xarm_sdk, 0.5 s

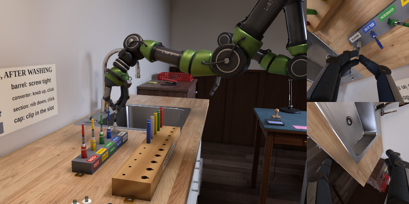R 392 -339 201, 67 -27 -70, 64 -27 72, 126, tips 0 -75 146, 12 74 147, -12 74 147. L 670 125 145, 12 -16 -98, 65 76 -4, 0, tips 0 8 145, 12 -7 147, -12 -4 145. Base. Camera 260 1032 365, 27 -94 -20, -96 -28 2
right.set_servo_cartesian([392.5, -338.6, 201.0, 134.1, -0.2, 67.8])
right.set_gripper_position(850)
right.move_thumb(0.0, -74.9, 145.6)
right.move_index(11.5, 73.7, 146.7)
right.move_middle(-11.5, 73.7, 146.7)
left.set_servo_cartesian([669.9, 125.3, 144.9, -177.4, 11.3, 140.0])
left.set_gripper_position(0)
left.move_thumb(0.0, 7.6, 145.2)
left.move_index(11.5, -6.9, 147.0)
left.move_middle(-11.5, -3.7, 145.3)
base.move(0.0, 0.0, 0.0)

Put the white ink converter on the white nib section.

right.set_servo_cartesian([392.3, -338.4, 201.1, 134.1, -0.2, 67.9])
right.move_index(11.5, 73.6, 146.8)
right.move_middle(-11.5, 73.6, 146.8)
left.set_servo_cartesian([672.3, 123.1, 139.0, -177.2, 6.2, 140.0])
left.set_gripper_position(4)
left.move_thumb(0.0, 5.7, 144.7)
left.move_index(11.5, -1.4, 144.8)
left.move_middle(-11.5, -2.8, 145.2)
base.move(0.1, 0.0, 0.0)
